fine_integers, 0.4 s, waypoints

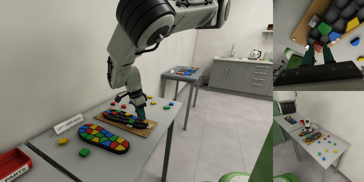R 561 61 61, -19 -19 -96, 70 -71 0, 28. Base. Camera 361 640 414, 35 -88 -33, -92 -38 3
56149,6134,6129,27853,11407,-3887,2844,0,0,0

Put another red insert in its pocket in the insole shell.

54918,7708,5512,28687,9610,-4008,44,8,-1,0
